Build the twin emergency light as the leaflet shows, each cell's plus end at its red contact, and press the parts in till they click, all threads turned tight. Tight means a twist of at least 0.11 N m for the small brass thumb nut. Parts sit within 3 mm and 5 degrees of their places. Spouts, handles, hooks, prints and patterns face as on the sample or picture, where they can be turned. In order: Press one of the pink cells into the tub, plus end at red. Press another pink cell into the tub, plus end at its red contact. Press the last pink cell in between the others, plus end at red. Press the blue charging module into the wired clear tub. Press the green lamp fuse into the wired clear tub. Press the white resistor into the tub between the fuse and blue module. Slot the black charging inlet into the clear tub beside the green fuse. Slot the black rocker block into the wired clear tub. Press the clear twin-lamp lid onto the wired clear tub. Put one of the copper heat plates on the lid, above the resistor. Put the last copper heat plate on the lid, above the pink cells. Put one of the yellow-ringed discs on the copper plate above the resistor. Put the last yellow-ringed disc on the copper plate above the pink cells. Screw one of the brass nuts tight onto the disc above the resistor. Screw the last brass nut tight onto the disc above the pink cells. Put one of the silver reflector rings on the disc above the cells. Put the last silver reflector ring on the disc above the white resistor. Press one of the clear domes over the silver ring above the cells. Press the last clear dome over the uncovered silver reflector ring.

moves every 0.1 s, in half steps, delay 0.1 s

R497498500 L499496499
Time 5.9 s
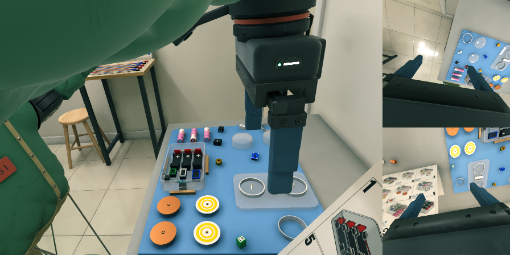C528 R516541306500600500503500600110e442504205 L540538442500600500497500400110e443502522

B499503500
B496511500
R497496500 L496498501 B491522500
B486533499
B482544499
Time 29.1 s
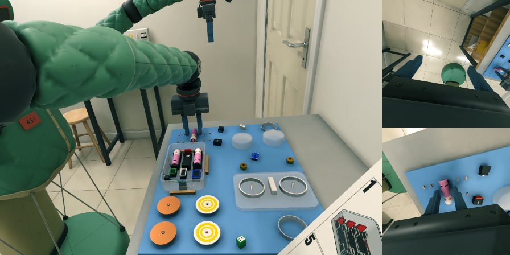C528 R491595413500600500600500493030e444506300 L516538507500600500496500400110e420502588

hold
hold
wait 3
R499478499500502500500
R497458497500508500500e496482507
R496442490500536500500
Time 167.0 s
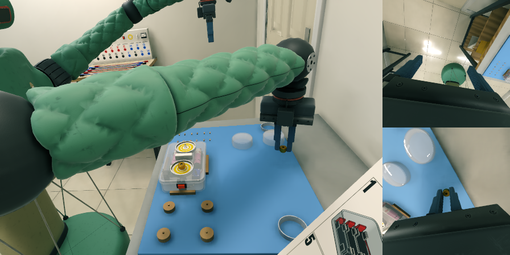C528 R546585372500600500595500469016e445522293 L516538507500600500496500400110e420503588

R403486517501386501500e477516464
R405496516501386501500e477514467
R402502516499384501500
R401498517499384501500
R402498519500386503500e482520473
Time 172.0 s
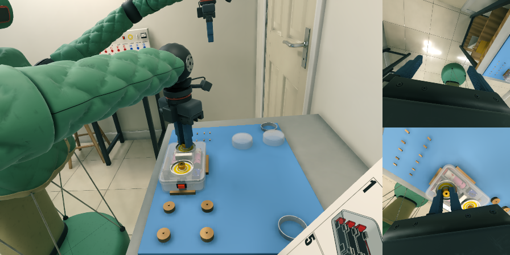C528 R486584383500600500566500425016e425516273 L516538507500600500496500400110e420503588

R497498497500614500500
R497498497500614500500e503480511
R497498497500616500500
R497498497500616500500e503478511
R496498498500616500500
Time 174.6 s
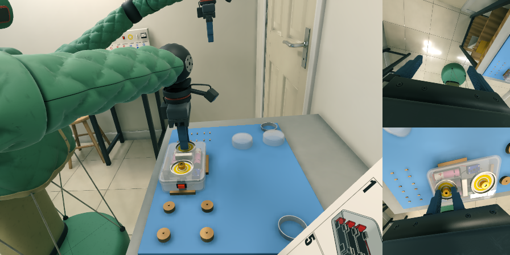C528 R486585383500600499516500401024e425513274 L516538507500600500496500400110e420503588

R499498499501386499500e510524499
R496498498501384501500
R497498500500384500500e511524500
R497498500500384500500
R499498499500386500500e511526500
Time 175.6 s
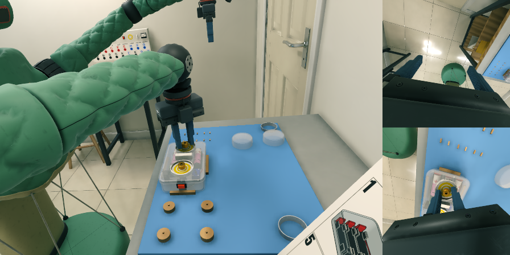C528 R486585383500600500582500558024e427523272 L516538507500600500496500400110e420503588

R499498499500384500500e510520502
R497498500500382500500
R499496499500384500500e508518503
R497498497500386500500
R499498499500384500500e508518503
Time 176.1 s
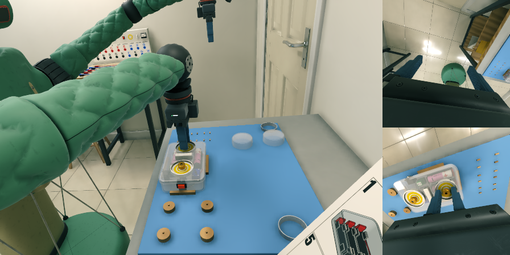C528 R486585383500600500494500600024e427527271 L516538507500600500496500400110e420503588

R497498500500386500486
R497498500500410500500
R499498499500448500500
R499498499500510500500e506496506
R499498499500572500500
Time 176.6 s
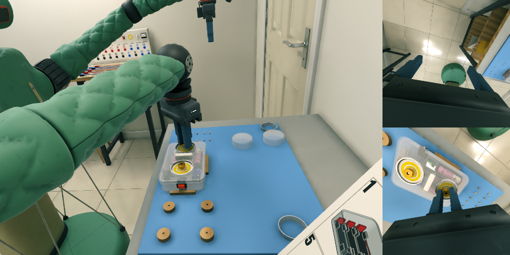C528 R486585383500600500436500577017e428530271 L516538507500600500496500400110e420503588

R499498499500608500493
R499498499500616500500e504488507
R499498499500616500500
R499498499500618500500
R499498499500616500500e504488507
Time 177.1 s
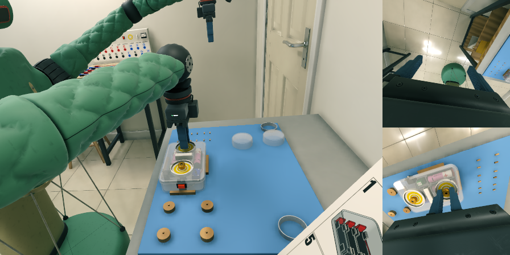C528 R486585383500600500534500594016e427526271 L516538507500600500496500400110e420503588

R499498499500614500500
R499498499500618500500e503486506
R499498499500618500500
R499498499500618500500e504482510
R499498499500614500500
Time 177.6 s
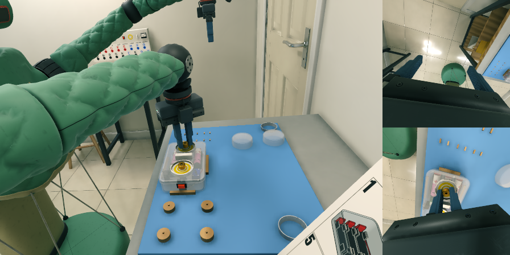C528 R486585383500600500598500521016e426521272 L516538507500600500496500400110e420503588

R499498499500616500500
R499498499500616500500e504488507
R499498499500618500500
R499498499500616500500e503482509
R499498499500614500500
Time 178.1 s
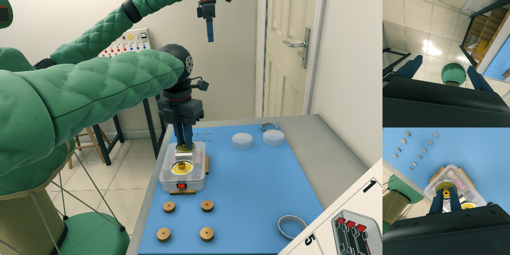C528 R486585383500600500569500428016e425517273 L516538507500600500496500400110e420503588

R497498500500616500500e503478511
R497498500500616500500
R497498500500616500500
R499498499500616500500e504480513
R499498499500614500500
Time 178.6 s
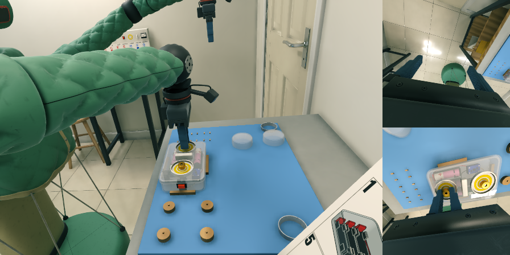C528 R486585383500600500475500403016e424511274 L516538507500600500496500400110e420503588

R499498499500616500500
R499498499500618500500e504478513
R499498499500616500500
R499498499500620500500e502472517
R499498499500602500510
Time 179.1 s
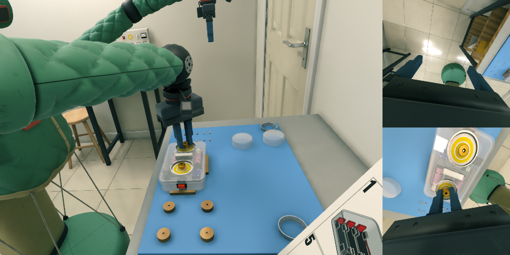C528 R486585383500600500404500472016e423504276 L516538507500600500496500400110e420503588

R499498499500568500507
R499498499500534500500
R499498499500514500500
hold
R496496498
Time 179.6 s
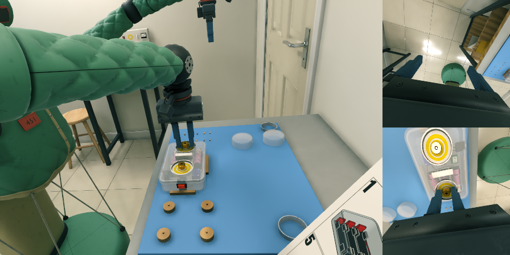C528 R486585383500600500400500504023e422502277 L516538507500600500496500400110e420503588

hold
hold
hold
R499498499500452500500
R499498499500404500500e514526498
R499500499500382500500
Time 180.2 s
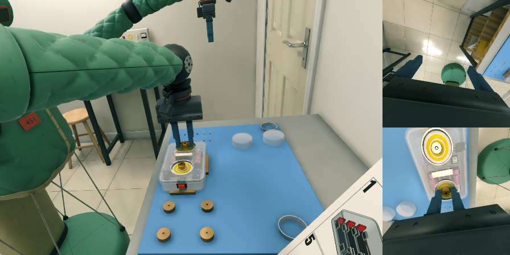C528 R486585383500600500401500484023e423504276 L516538507500600500496500400110e420503588

R499496499500382500500
R497498500500382500500e514532498
R499496499500384500500
R497498500500386500500e513526499
R497498497500384500500
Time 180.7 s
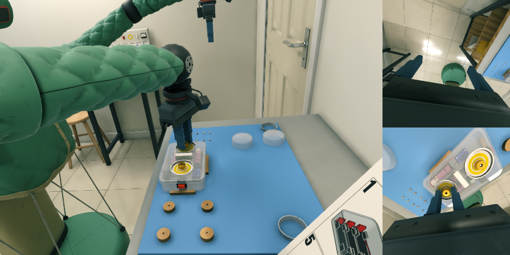C528 R486585383500600500454500411023e424509275 L516538507500600500496500400110e420503588

R497498497501386499500e510526499
R499498499500386500500
R499496501500384500500
R497498500500386500500e513526502
R499498499500386500500
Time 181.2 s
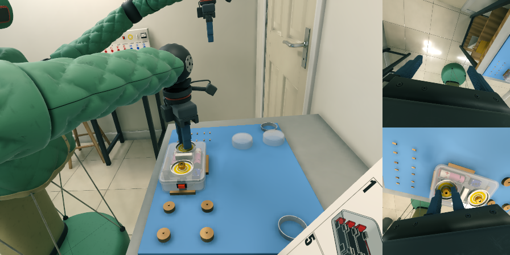C528 R486585383500600500560500420023e425517273 L516538507500600500496500400110e420503588

R499498499500386500500e511524500
R499498499501386501500
R497498497500384500500e508520500
R497498500500384500500
R497496500500384500500
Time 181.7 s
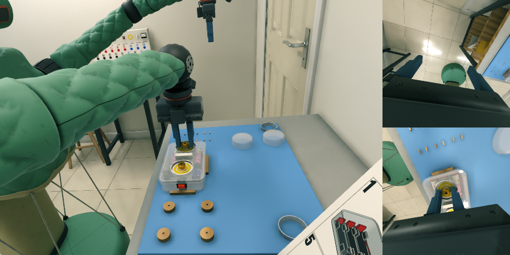C528 R486585383500600500600500509023e426521272 L516538507500600500496500400110e420503588

R499498499500384500500e510522502
R497498497500384500500
R499498499500386500500
R497498500501384501500e510522502
R499498499501382501500
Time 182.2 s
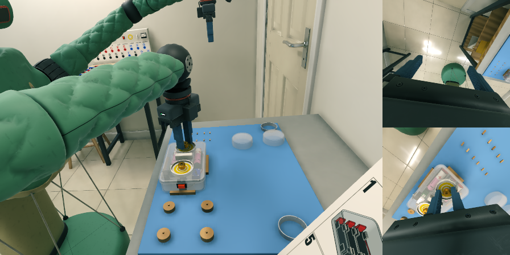C528 R486585383500600500554500584023e427525271 L516538507500600500496500400110e420503588

R499496499500384500500e508516503
R499498499500384500500
R497498500500386500487e510518505
R499498499500408500500
R499496499501442499500
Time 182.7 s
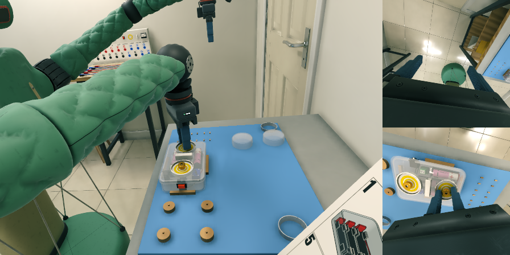C528 R486585383500600500448500586017e428530271 L516538507500600500496500400110e420503588

R499496499500504500500
R497496500500566500493e506494506
R497496500500604500500
R497496500500614500500e503486506
R499496499500614500500
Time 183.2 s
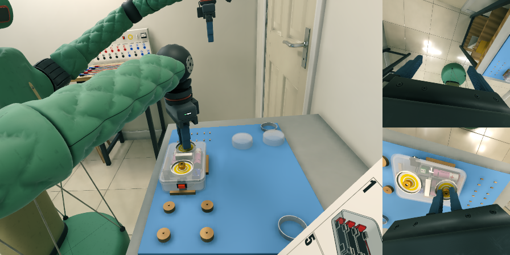C528 R486585383500600500481500598017e427528271 L516538507500600500496500400110e420502588

R499496499500616500500e504488507
R499496499500618500500
R499496499500618500500e503486506
R497496500500616500500
R497496500500618500500e503482509
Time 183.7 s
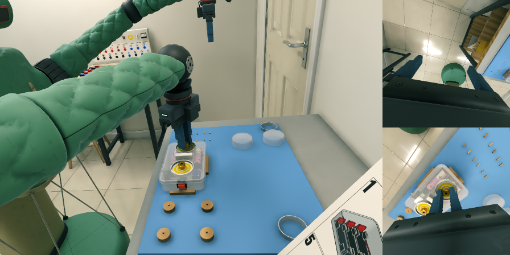C528 R486585383500600500574500567017e427524271 L516538507500600500496500400110e420502588

R497496500500614500500
R497496497500614500500e504484510
R497496497500616500500
R497496497500618500500e504482510
R497496500500618500500
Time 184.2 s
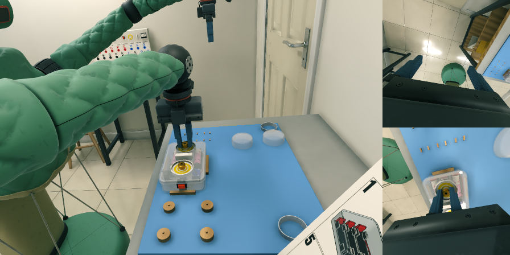C528 R486585383500600500596500473017e426519272 L516538507500600500496500400110e420502588

R497496500500614500500e505484511
R497496500500614500500
R497496500500616500500e504484510
R497496500500616500500e504478513
R497496500500616500500
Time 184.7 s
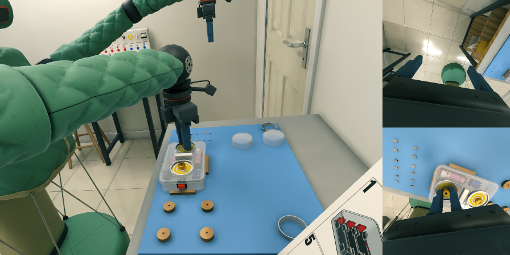C528 R486585383500600500526500404017e424513273 L516538507500600500496500400110e420503588

R499496499500614500500e505484511
R499496499500616500500e504480513
R499496499500614500500
R499496499500614500500e504480513
R499496499500618500500
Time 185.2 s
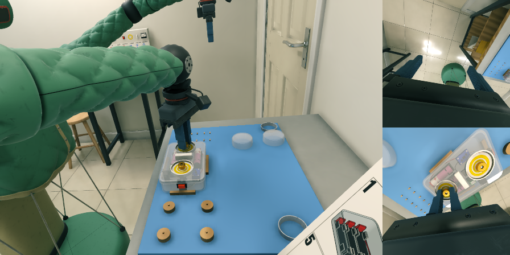C528 R486585383500600500433500426017e423508275 L516538507500600500496500400110e420503588

R499496499500620500500e504474516
R497496500500606500510
R497496500500572500507
R499498499500538500500
R499498499500514500500
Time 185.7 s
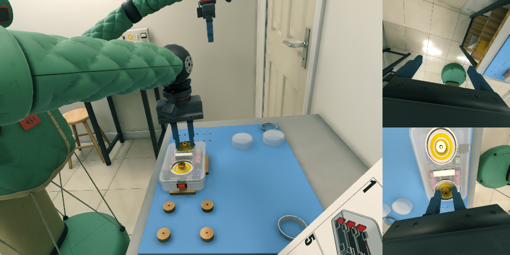C528 R486585383500600500400500501024e423502277 L516538507500600500496500400110e420502588

hold
hold
R497498497
hold
hold
hold
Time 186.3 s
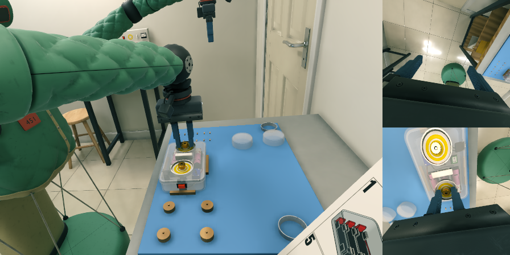C528 R486585383500600500400500504024e423502277 L516538507500600500496500400110e420502588

R499498499500454500500e510514502
R499498499500406500500
R499498499500382500500e514530498
R499496499500384500500
R497498500500386500500
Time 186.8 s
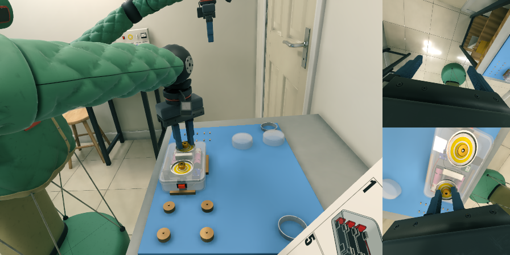C528 R486585383500600500416500445024e423506276 L516538507500600500496500400110e420503588

R497498500500384500500e513532496
R497498500501384499500
R499496499500384500500e511526497
R497498497500386500500
R499498499500384500500e511524500
